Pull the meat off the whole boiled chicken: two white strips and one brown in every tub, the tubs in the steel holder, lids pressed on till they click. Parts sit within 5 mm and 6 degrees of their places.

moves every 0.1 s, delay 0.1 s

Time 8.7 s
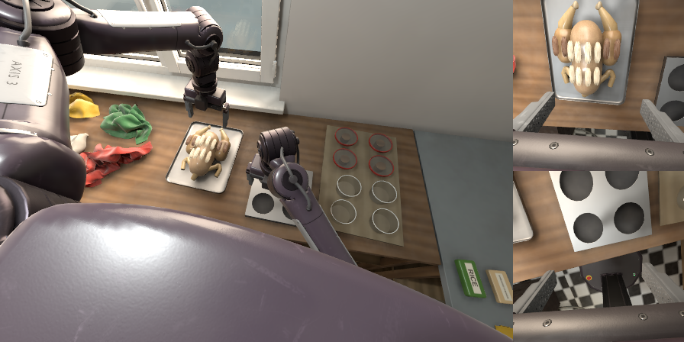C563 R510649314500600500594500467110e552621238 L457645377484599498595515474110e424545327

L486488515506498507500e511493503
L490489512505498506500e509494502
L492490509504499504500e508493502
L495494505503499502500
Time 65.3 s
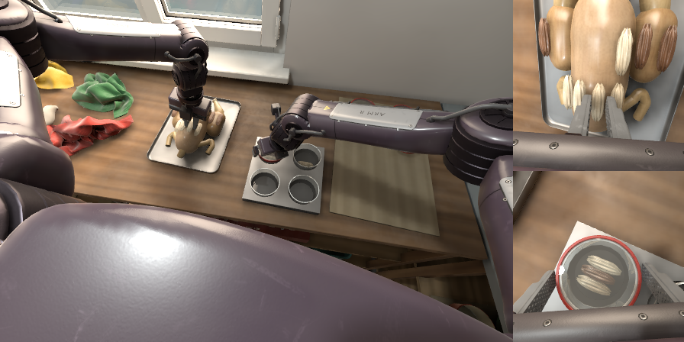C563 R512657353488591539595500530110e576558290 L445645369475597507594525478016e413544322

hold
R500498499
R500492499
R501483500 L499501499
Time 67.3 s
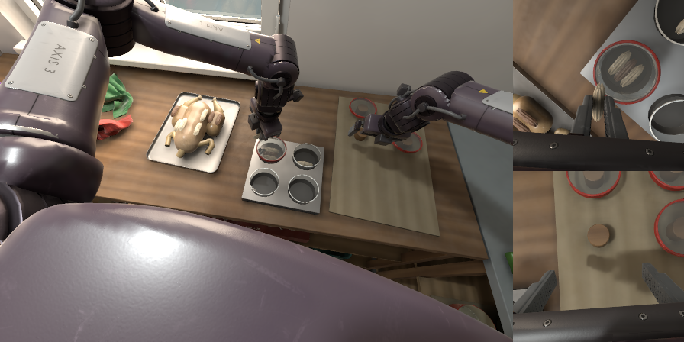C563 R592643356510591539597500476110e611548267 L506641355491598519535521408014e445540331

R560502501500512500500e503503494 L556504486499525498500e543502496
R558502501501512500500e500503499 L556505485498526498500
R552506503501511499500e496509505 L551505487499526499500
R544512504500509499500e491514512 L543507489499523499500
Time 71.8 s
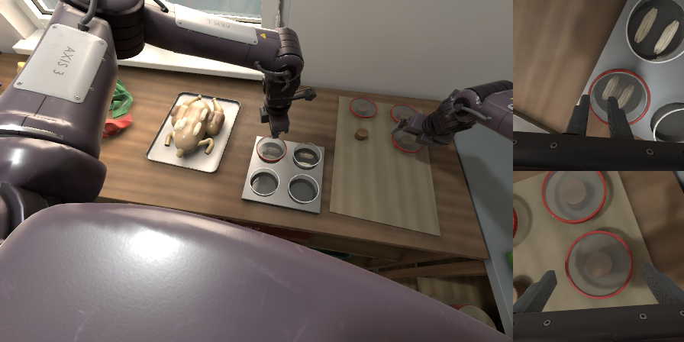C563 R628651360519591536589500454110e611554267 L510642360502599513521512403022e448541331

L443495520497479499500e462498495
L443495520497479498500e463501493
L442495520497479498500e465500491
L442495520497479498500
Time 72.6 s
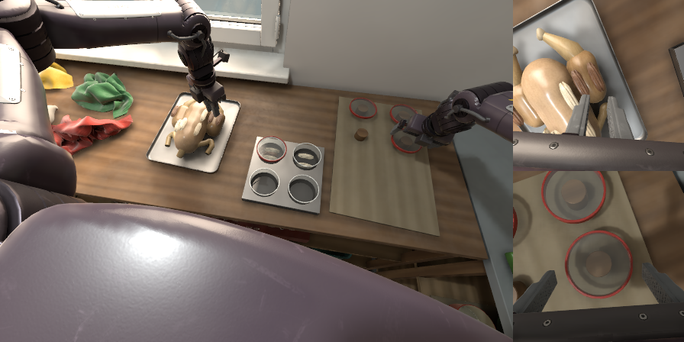C563 R629651360519591536589500454110e611554267 L461639378501600504576502435022e415542323

L443497520497479498500e492502496
L444497520498479499500e498503499
L446499519497480499500
L456508516498483499500
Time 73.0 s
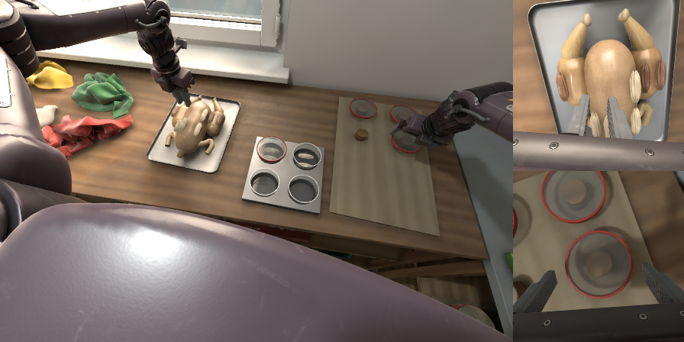C563 R629651360519591536589500454110e611554267 L433638389504600500594496466022e410543321

L468519511499487499500
L484521505
L496517500500498500500
L501509498
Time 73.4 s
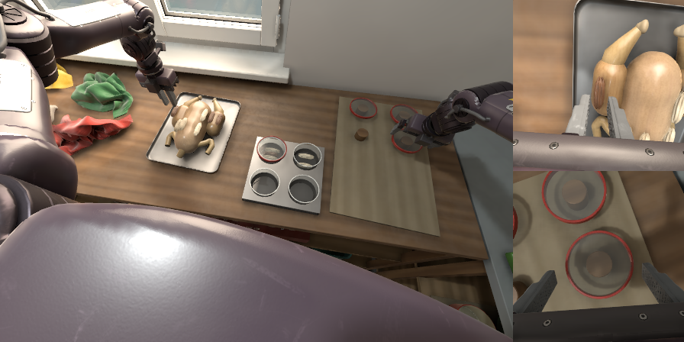C563 R629651360519591536589500454110e611554267 L424646392506600499597494477022e413549322

hold
hold
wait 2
L502498498
L503498497
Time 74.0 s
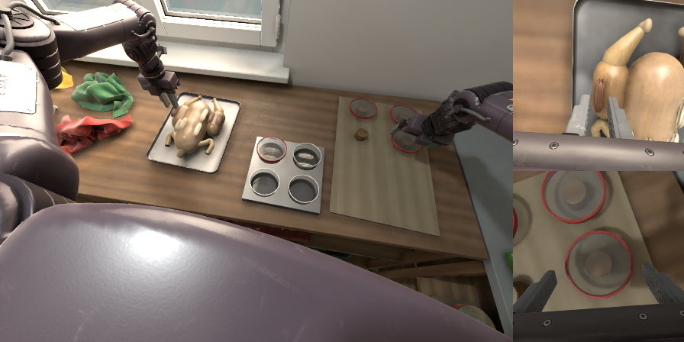C563 R629651360519591536589500454110e611554267 L424647392506600499597494477022e413549322

hold
hold
hold
L500490498500500500485
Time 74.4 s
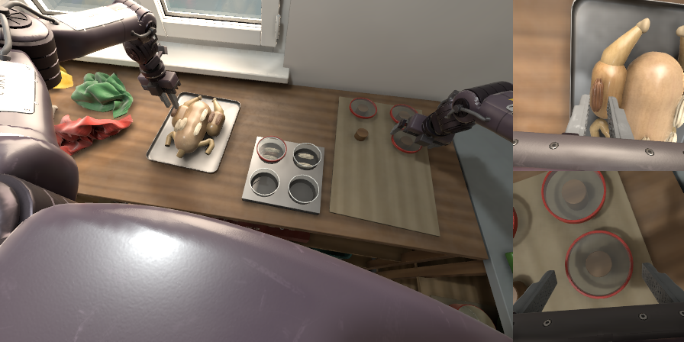C563 R629651360519591536589500454110e611554267 L425647392506600499597494477022e413549322

L503483497500501500500
L515481491500506501500
L530483484501511501500
L544489478501516500500e500488499
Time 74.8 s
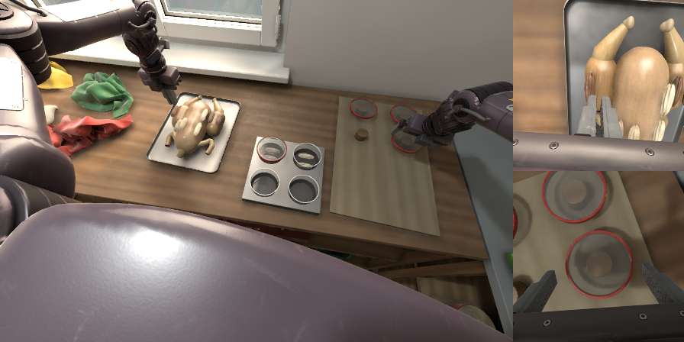C563 R629651360519591536589500454110e612554267 L432640388505600499595495469004e410545320

L552495474500520500500e506492503
L557498472500523501500e511495506
L557499473501523501500
L557499473501522500500
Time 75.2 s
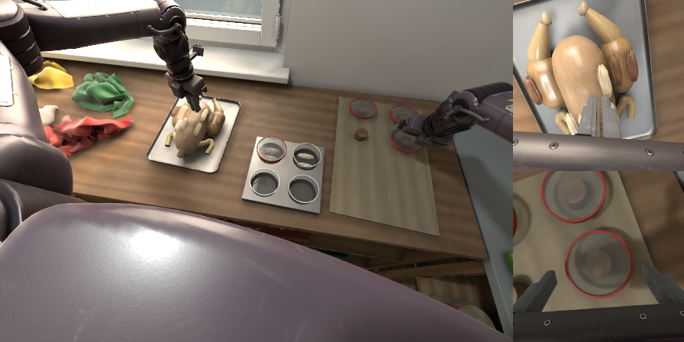C563 R629652360519591536589500454110e611555267 L455639378503600499580497440004e412542322

L556499472500522500500
L557499472500522500500e530497513
L557499473501522500500e535495513
L556498473501522500500
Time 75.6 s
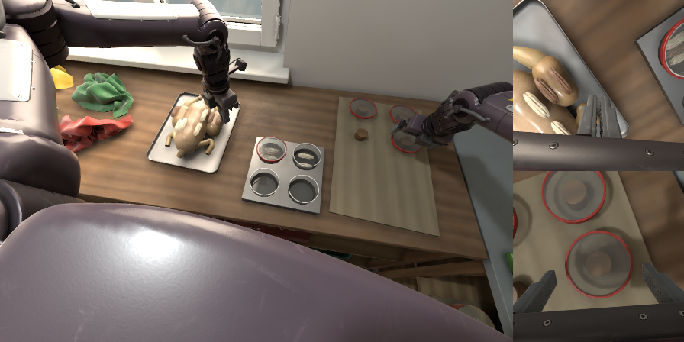C563 R629652360519591536589500454110e611555267 L480639366502600499555498417004e423541326

L556497473500522500500
L556497473500522501500
L556498473501522501500
L556498473501522500500e548498504
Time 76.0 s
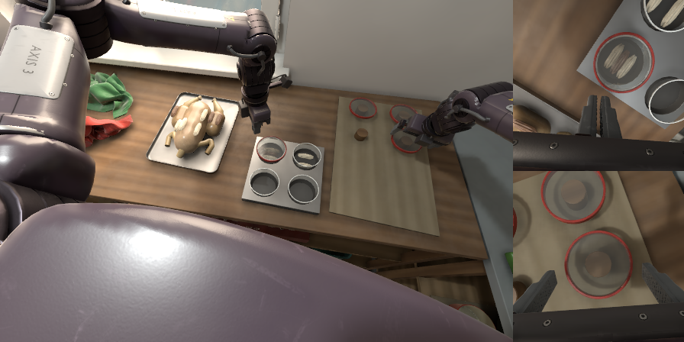C563 R628651360519591536589500454110e611554267 L505638355501600499525499403004e441540330

L556497474501522500500e552496500
L556497474501522500500e554498496
L554500474501521500500e554501492
L545509478500518500500
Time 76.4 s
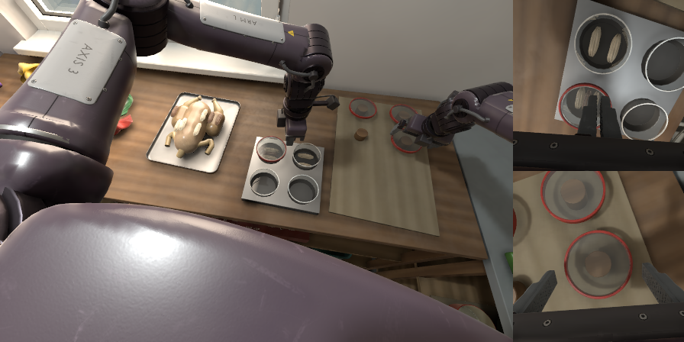C563 R628652360519591536589500454110e611554267 L530638344500600500491500400004e463539329

L533521484500514500500
L517532491
L504537497501502499500
L498532500
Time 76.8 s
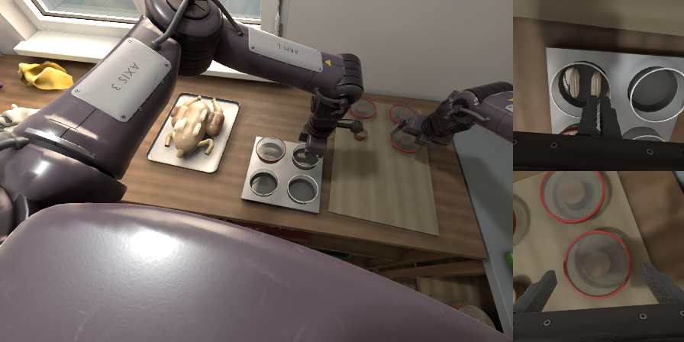C563 R628652361519591536589500454110e610555267 L539649340499600500479500402004e473544327

L498522500
L499510499
hold
hold
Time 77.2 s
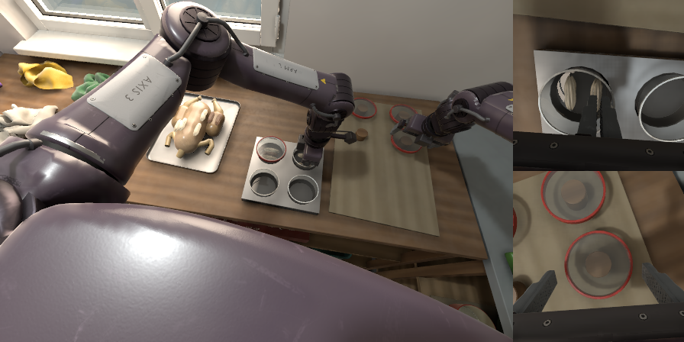C563 R628652360519591536589500454110e611554267 L540657340500600501478501402004e475551326

L498499500
hold
hold
L498499500
L496500500
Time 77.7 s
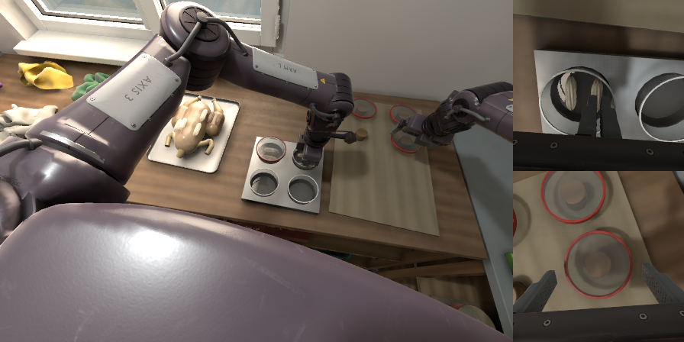C563 R628652360519591536589500454110e611555267 L539657340500600501479501402004e475551326

hold
hold
hold
L499503500
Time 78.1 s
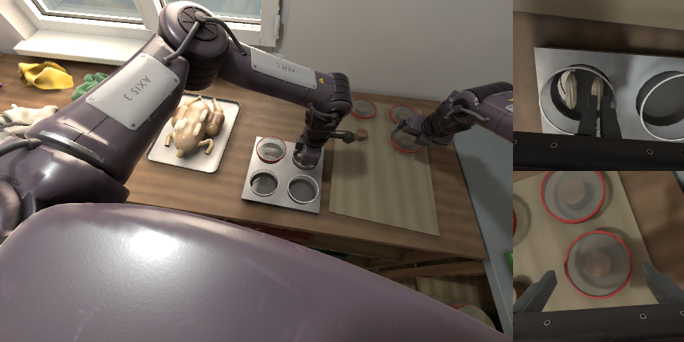C563 R628652360519591536589500454110e611555267 L539657340500600501479501402004e475551326

L500507501
L500507501
L499505501
L498504500
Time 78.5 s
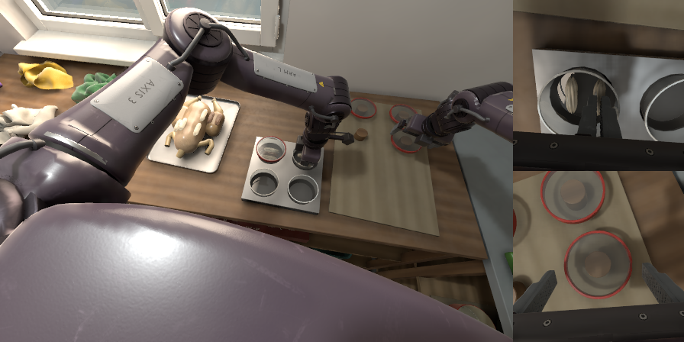C563 R628652360519591536589500454110e611555267 L539660341500600501478501402004e476553326

L499503499
L499501500500499500500
L500500501
L500500502500499500500
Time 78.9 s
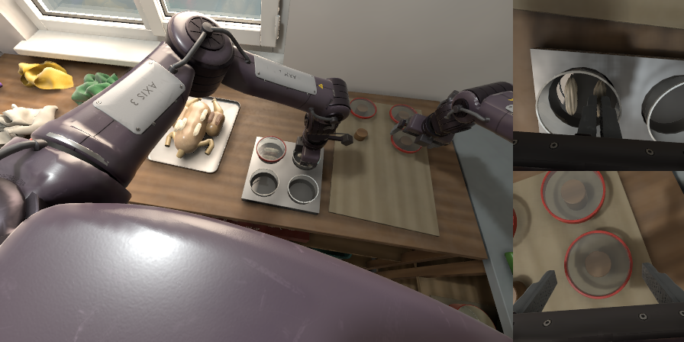C563 R628652361519591536589500454110e611555267 L539661341500600500479500402004e476554325

L500500502500498500500
L499499501
L499498500
L499496500
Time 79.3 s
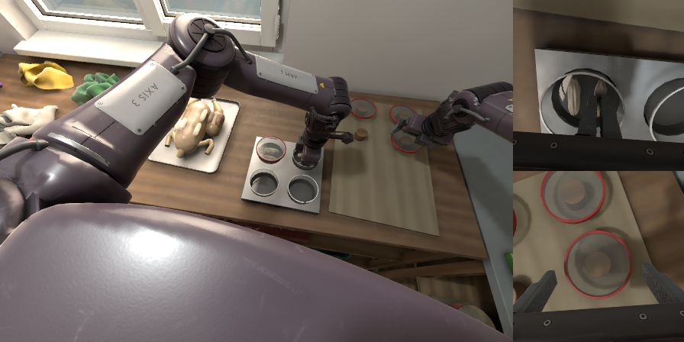C563 R628652360519591536589500454110e611555267 L539661342500600500481500402004e477554325

L499493499
L498487499
L497480500e499488502
L491469502500498499500e490480504
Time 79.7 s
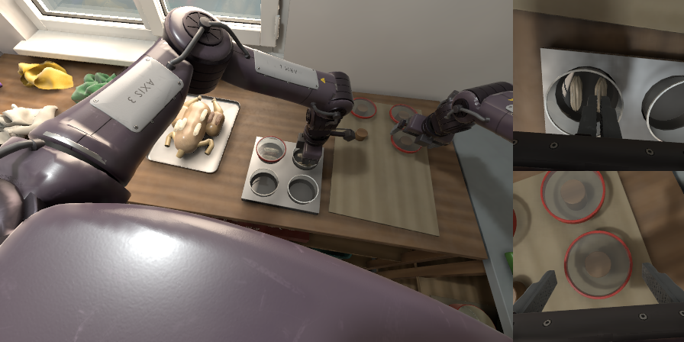C563 R628652360519591536589500454110e611554267 L539657342500600500481500402004e476552326

Re496502505 L481462507500494499518e479477507
L463472515499486500500e465484510
L447488521499480500500e454495510
L441492525499478499500e448498508
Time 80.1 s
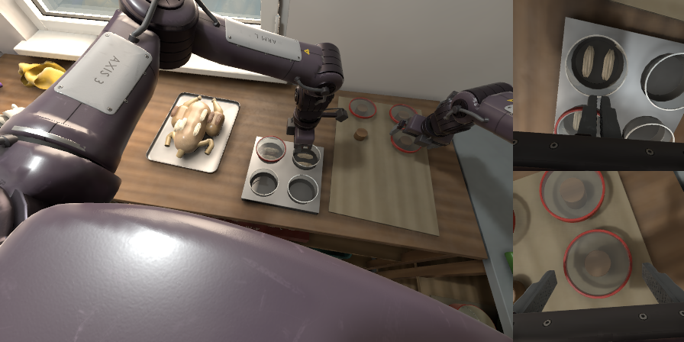C563 R628651361519591536589500454110e610554267 L525644348500600500500500400008e459542330

L439494524499478499500e449499504
L440495524499478500500e453499500
L441495524499478500500e456498496
L441495525499478500500
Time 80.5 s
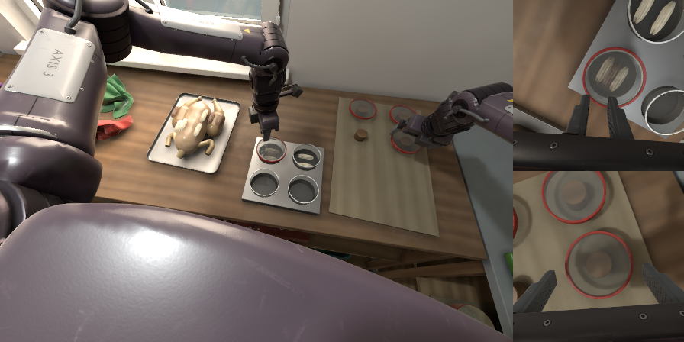C563 R628651360519591536589500454110e611554267 L499641359502600499533499406022e437541330

L441494525499477500500
L440494524499477500500
L440495524499478499500e470499490
L441495525499478499500
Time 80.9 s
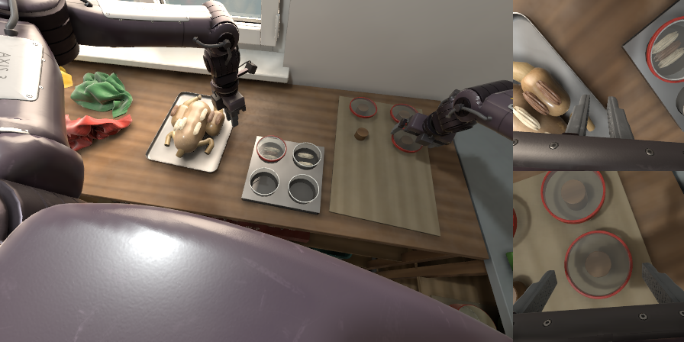C563 R629651360519591536589500454110e611554267 L477639369503600498560497420022e423541327

L441496525500478500500
L441497524500478500500
L441497524499478500500
L442497525499478500500
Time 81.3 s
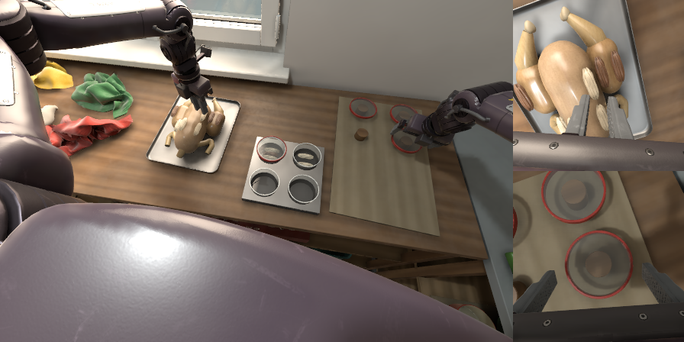C563 R629651360519591536589500454110e611554267 L451638380504600499583496445022e412543322

L443498524500478500500e502503501
L451506520500481500500
L462515516500485500500
L480520508500491500500
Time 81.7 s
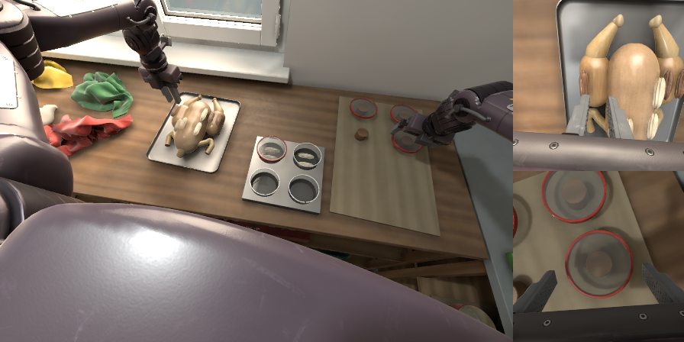C563 R629651360519591536589500454110e612554267 L428640390506600499596494473022e411544321

L495519502
L501511499
hold
hold
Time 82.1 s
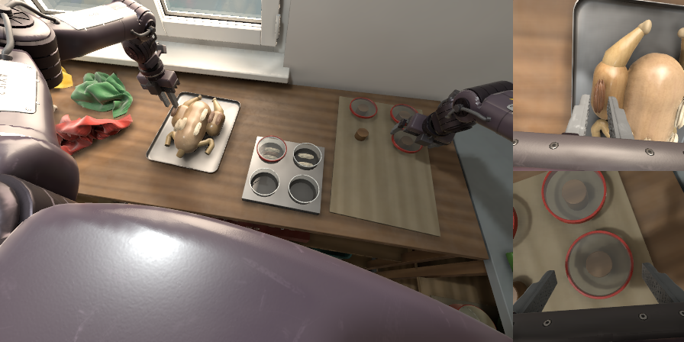C563 R629651360519591536589500454110e611554267 L424647392506600499597494478022e413549322

hold
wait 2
L501499497
L503498496
hold
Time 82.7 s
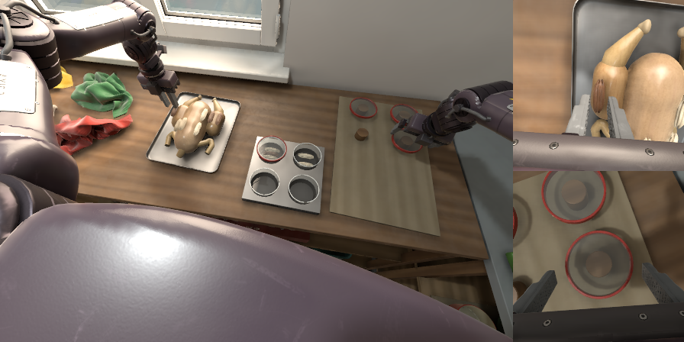C563 R629651360519591536589500454110e611554267 L424647392506600499597494477022e413549322

hold
hold
L500504498
L499510498
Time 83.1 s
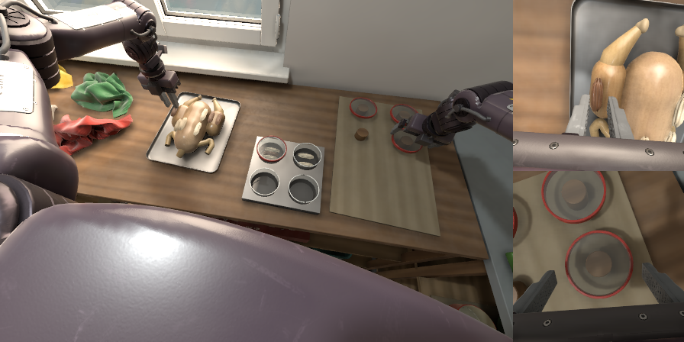C563 R629651360519591536589500454110e611554267 L425647392506600499597494477022e413549322

L500512498
L501510498
L500507498
L500504498500500501487
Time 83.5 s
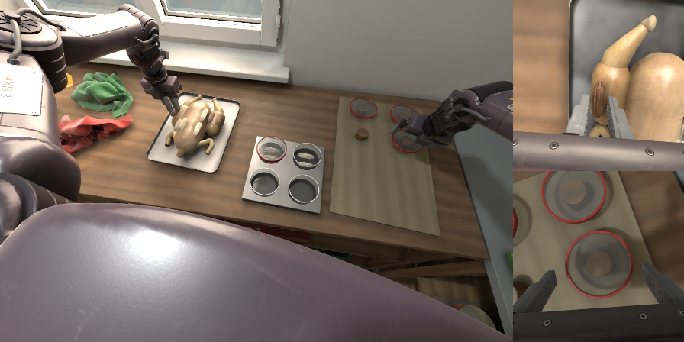C563 R629651360519591536589500454110e611554267 L425651391506600499597494477022e414552323

L501502498
L501501498
hold
L500499498
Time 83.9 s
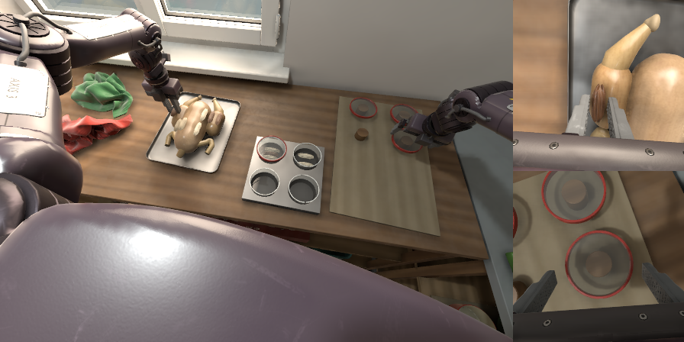C563 R629651360519591536589500454110e611554267 L425653392505600499597495477017e415553323

hold
hold
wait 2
L500496498
L500492498
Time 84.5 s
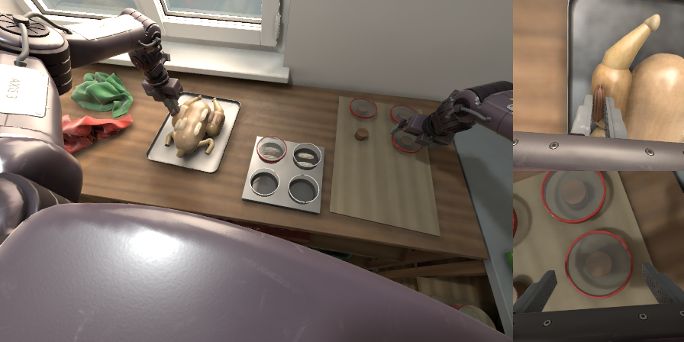C563 R629651360519591536589500454110e611554267 L425653391505600499597495477014e415552323

L500483498
L502475497500501500500
L507465495500503500500
L516461491500506500500e494479497
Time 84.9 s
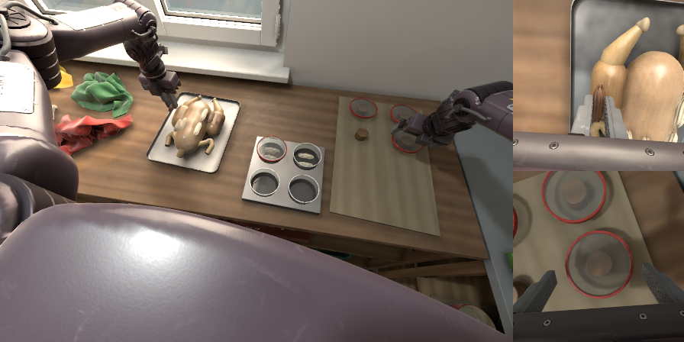C563 R629651360519591536589500454110e612554267 L425645391505600499597495476014e413549322

L534474484500512500500e499483499
L550491478500519500500e504491502
L557500476501522501500e509497505
L557502476501522501500e515499508
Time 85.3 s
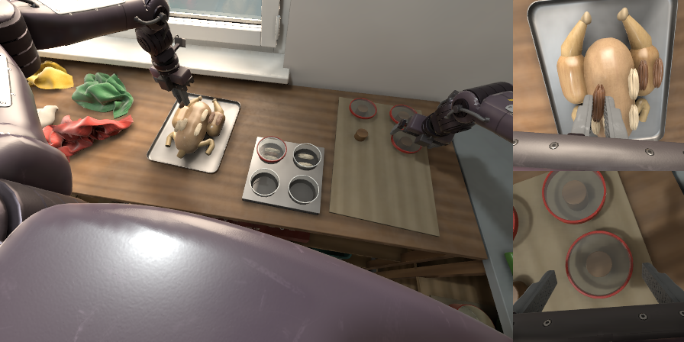C563 R629652361519591536589500454110e611554267 L442637385504600499590496456014e410543321

L558501476500521500500e519499510
L557501476500521500500e523497511
L557502476501522500500e527499512
L557502476501522500500e533500513
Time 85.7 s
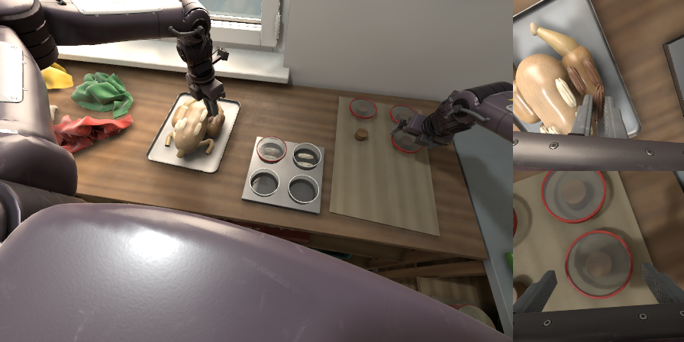C563 R629651360519591536589500454110e611554267 L470638374503600499567497426014e419541325

L557504476500521500500e537501513
L556505476501521500500e539500511
L556504476501522500500
L556503477501522500500
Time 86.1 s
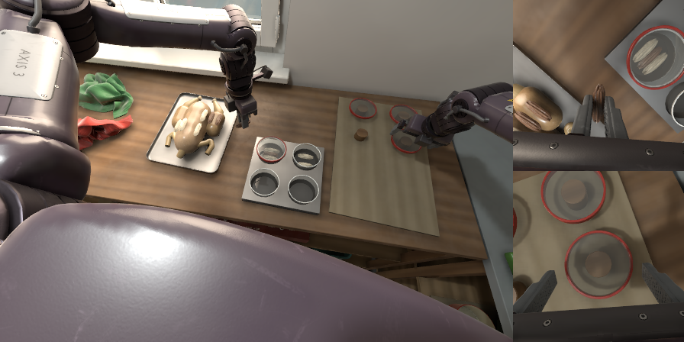C563 R628652360519591536589500454110e611554267 L492640365502600499543498410014e430541329

L556504477501521500500
L556505477501521500500
L556505476501522501500e554503498
L555504477501522500500e556501493
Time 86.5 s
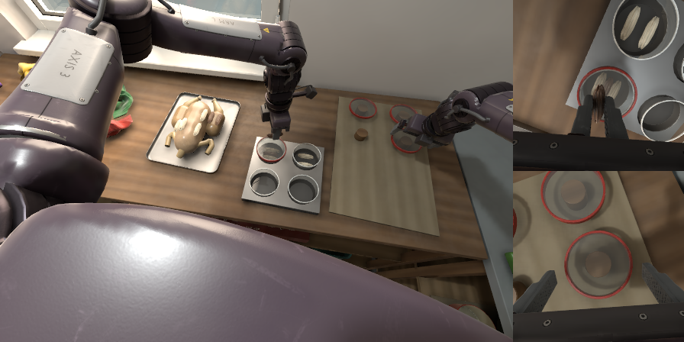C563 R628652360519591536589500454110e611554267 L520643354500600500507500400014e456543330

L552505478501521500500
L546507481501519500500
L529510487500512500500
L513512493
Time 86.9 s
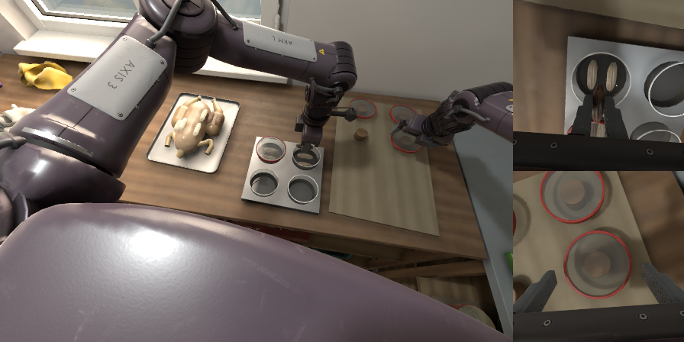C563 R628652360519591536589500454110e610554267 L539645346500600500482500402014e472544327

L503508498
hold
hold
hold
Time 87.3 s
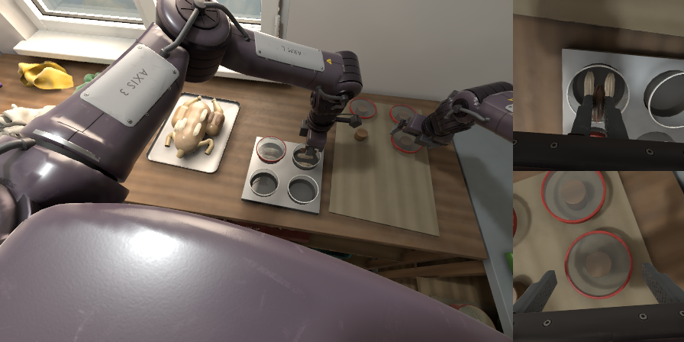C563 R628652360519591536589500454110e611554267 L541649346500600500481500402014e476547325

hold
hold
L497499500
L496499500
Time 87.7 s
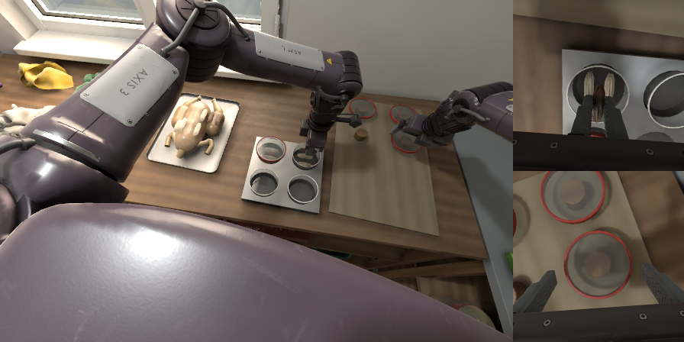C563 R628652360519591536589500454110e611554267 L541648346500600500481500402014e476546326

hold
hold
hold
R500503500 L498508498
R501507502 L498516498
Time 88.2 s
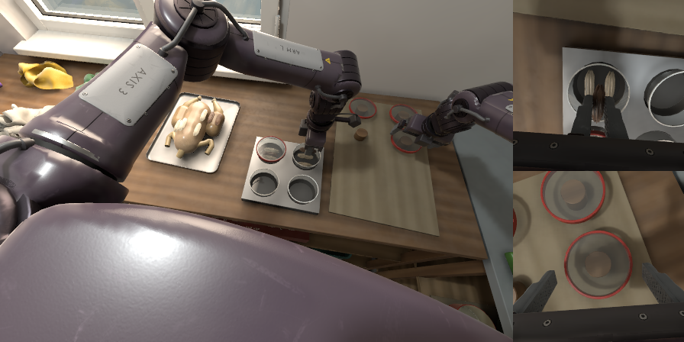C563 R628652360519591536589500454110e611554267 L540648346500600500481500402014e476546326

R501513505 L498522499
R502515507 L498523499
R501514505 L499518499
R501509503500500500480 L499510499501500500510
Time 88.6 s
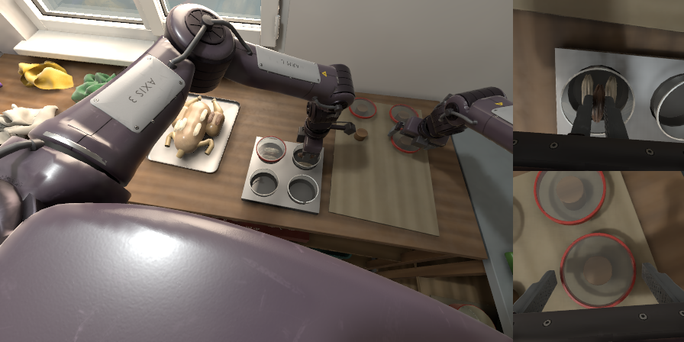C563 R630658363519591536589500454110e606560271 L540658346500600500481500402014e478553325

R500504501 L498505499501500500504
hold
R498499499
hold
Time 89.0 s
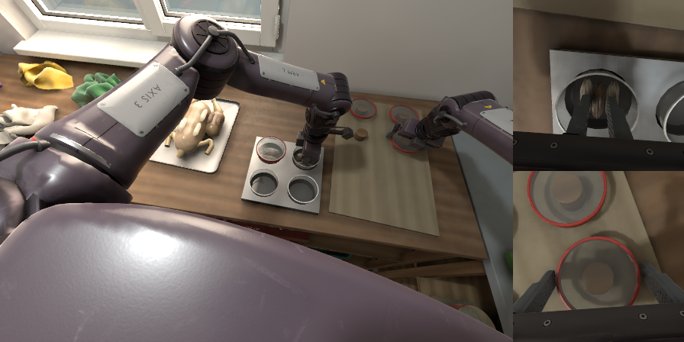C563 R630660364518591536589500454106e604562272 L540661346500600501481501402024e478554325

hold
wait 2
L499499499
L499495501
R499498498 L499492503
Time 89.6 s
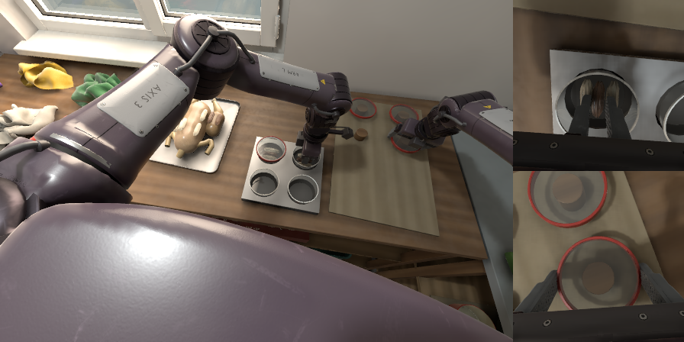C563 R630660364518591536589500454099e604562273 L540661346500600501481501402018e478554325

R499490498 L500495506
R497481498 L501501508
R489471497500499500500 L500506505
R480467494500496500500e511478493 L499508501
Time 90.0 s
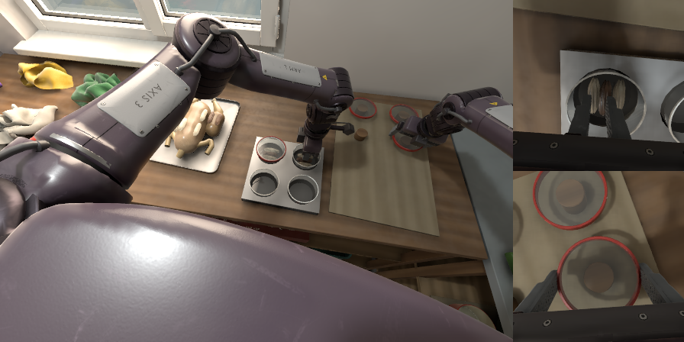C563 R630657364519591536589500454099e606559271 L541659348500600501481501402018e479554324

R467476492500493500500e509481493 L498505499e507504497
R456490490500491500500e505489496 L498501499
R452497490500490500500e503495497 L498495499
R452498490499490500500 L497485499
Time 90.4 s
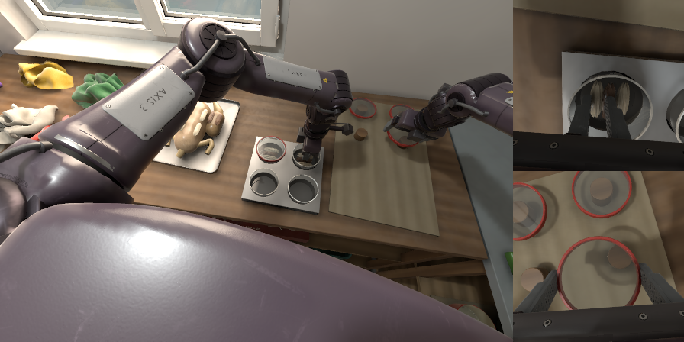C562 R614647361515591539593500464099e612550266 L541661349500600501480501402018e480554324

R451497490500489500500 L497469500
R452496490500489500500 L492459500500499500504
R452496489500490500500e495497506 L475466503499491499500
R451497490500490500500 L457480507499481499500
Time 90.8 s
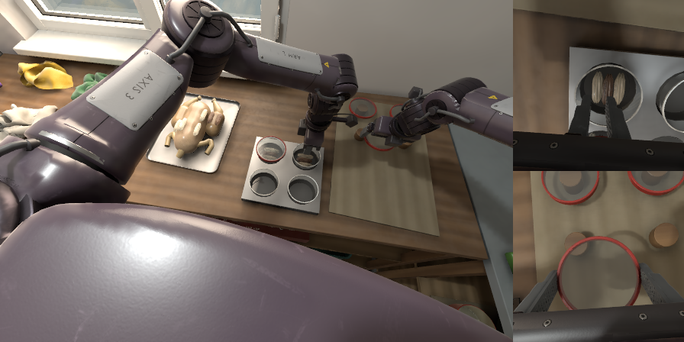C563 R593646356508591540598500480099e612549266 L538647350500600501483501402018e471545327

R451498491500490500500 L444490511499476500500e450492512
R451498490500490500500 L440494512499475500500
R452497489500490500500e491499511 L440494511499475499500
R453497489500490500500e489499513 L441494511499475499500
